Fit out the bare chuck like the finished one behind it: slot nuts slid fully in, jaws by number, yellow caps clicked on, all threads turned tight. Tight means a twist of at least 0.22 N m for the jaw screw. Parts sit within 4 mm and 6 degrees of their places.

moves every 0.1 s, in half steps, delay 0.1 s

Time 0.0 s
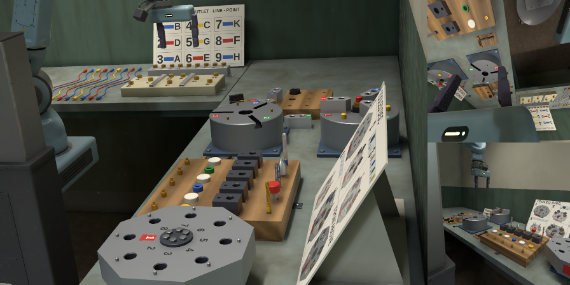C520 R461575621499600500403499526072e389503652

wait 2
R501500503 B500500499
R500500504 B500500498
R500500504500498500500 B500500497
R502500505 B500500495
R503500508500498500500 B500500494
R502500510500496500500 B500500494
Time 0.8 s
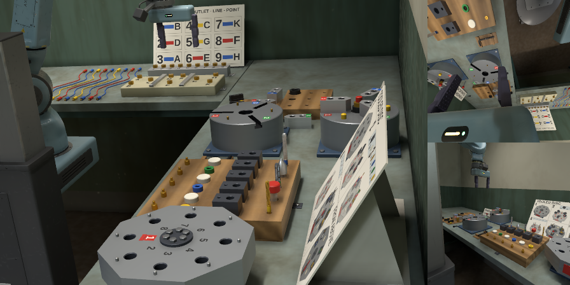C520 R461575621499600500403499526072e389503652

R501500512 B500500493
R501500512500496500500 B500500491
R503500513500496500500 B500500490
R502500514500496500500 B500500490
R503500517500496500500 B500500489
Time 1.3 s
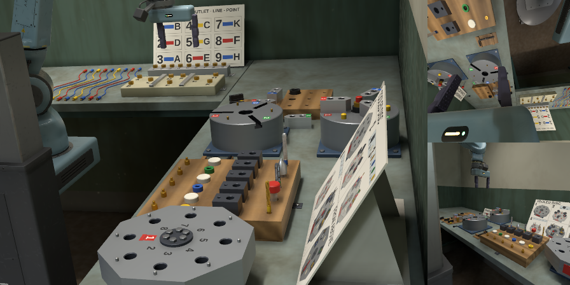C520 R461575621499600500403499526072e389503652

R502500519500496500500 B500500487
R502500519500494500500 B500500486
R504500520500494500500 B500500486
R503500521500494500500 B500500485
R504500524500494500500 B500500484
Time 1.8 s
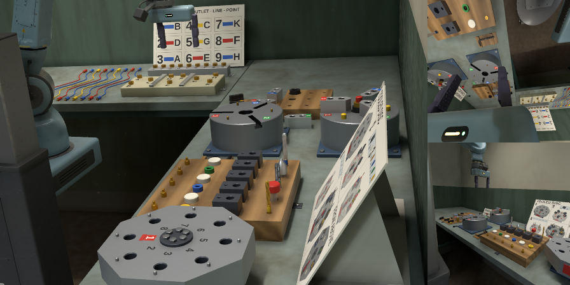C520 R461575621499600500403499526072e388502651

R504500524500494500500 B500500483
R504500524500494500500 B500500483
R503500526500492500500 B500500482
R502500528500492500500 B500500481
R504500529500492500500 B500500480
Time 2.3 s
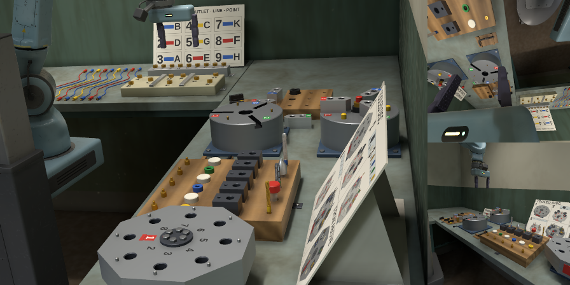C520 R461575621499600500403500526072e388502650

R504500529500492500500 B500500480
R504500529500492500500 B500500479
R505500530500492500500 B500500479
R504500531500492500500 B500500478
R504500533500490500500 B500500477
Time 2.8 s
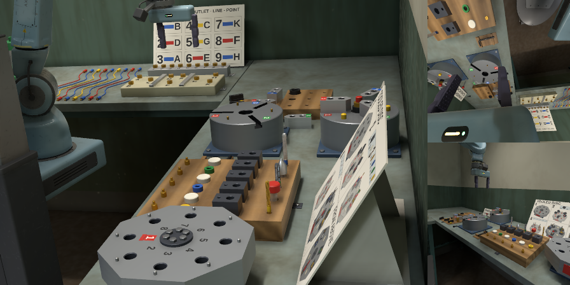C520 R461575621499600500403500526072e388502649

R504500533500490500500 B500500477
R505500534500490500500 B500500476
R506500532500490500500 B500500477
R505500534502490501500 B500500476
R504500533502492501500 B500500476
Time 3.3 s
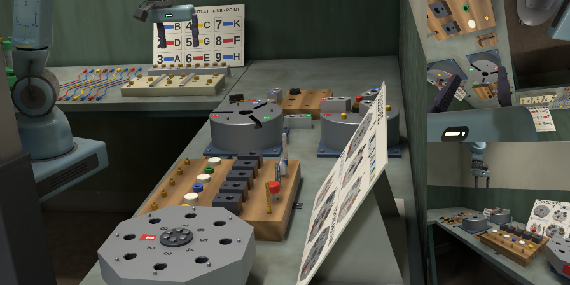C520 R461575621499600500403499525072e387502648

R504500533500492500500 B500500476
R504500536500490500500 B500500475
R504500536500490500500 B500500475
R504500536500490500500 B500500475
R504500536500490500500 B500500476
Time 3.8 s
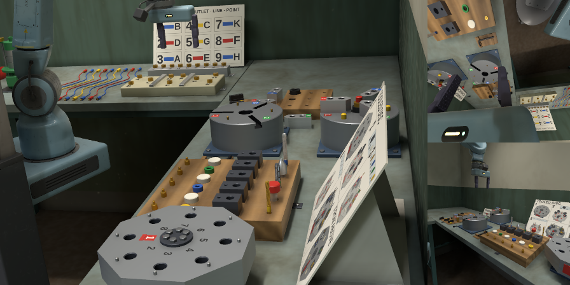C520 R461575621499600500403499526072e387501647

R504500536500490500500 B500500475
R505500534500490500500 B500500475
R504500533500490500500 B500500475
R505500534500490500500 B500500476
R504500536500490500500 B500500476
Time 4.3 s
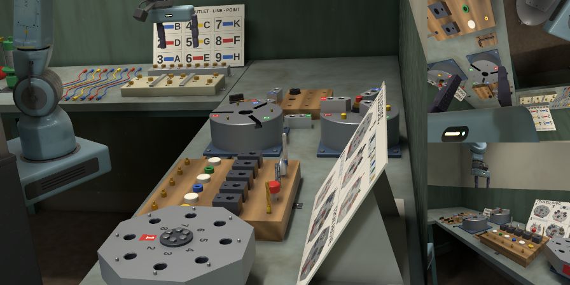C520 R461575621499600500403499526072e387501646

R505500534500492500500 B500500476
R504500533501492498500 B500500476
R504500533501490498500 B500500476
R504500531500490500500 B500500477
R506500532500490500500 B500500478
